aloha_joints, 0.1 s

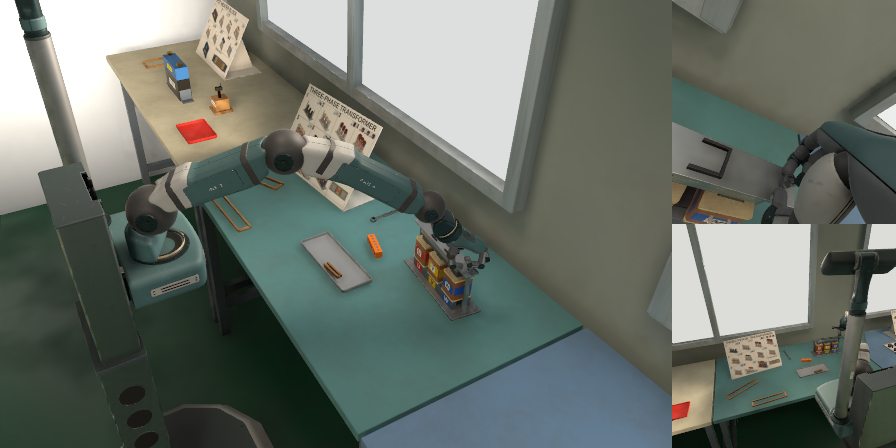R joints 28 59 62 22 1, 728 -334 995, 1 1 -100, 88 -48 0, 7, tips 18 31 106, 18 64 109, 7 43 74. Torso joints 726. Base. Camera -128 -1201 1994, 39 71 -59, 87 -49 -1
[0.485, 1.026, 1.084, 0.384, 0.022, 0.08, 0.018, 0.031, 0.106, 0.018, 0.064, 0.109, 0.007, 0.043, 0.074, 0.726, 0.000, 0.000, 0.000]

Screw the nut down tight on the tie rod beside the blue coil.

[0.494, 1.017, 1.100, 0.379, 0.015, 0.07, 0.018, 0.031, 0.106, 0.018, 0.063, 0.108, 0.006, 0.043, 0.074, 0.726, 0.000, 0.000, 0.000]
